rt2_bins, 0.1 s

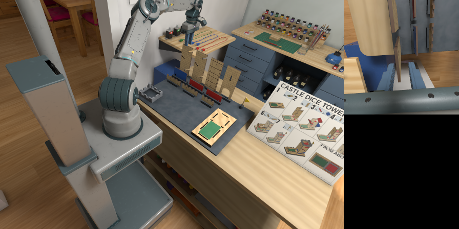R 683 244 248, 0 0 -100, -100 -9 0, 26. Base. Camera -187 -489 754, 52 48 -71, 73 -67 9

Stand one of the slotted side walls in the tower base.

0 129 129 128 128 128 128 194 128 128 128
